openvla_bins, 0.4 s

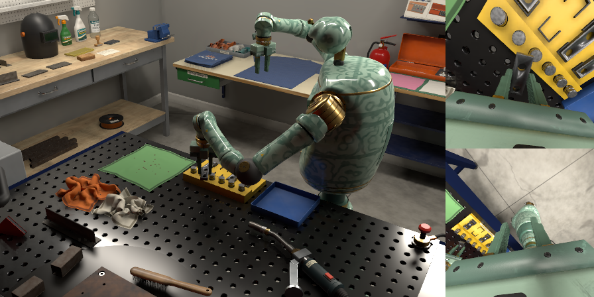R 177 -355 2092, -1 88 47, 82 -26 51, 42. L -70 88 1826, -1 88 47, 100 4 -5, 29. Base. Camera 1026, 1 -88 -47

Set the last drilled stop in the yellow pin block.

128 128 128 128 128 128 97 154 108 165 128 175 152 35 128 128 128
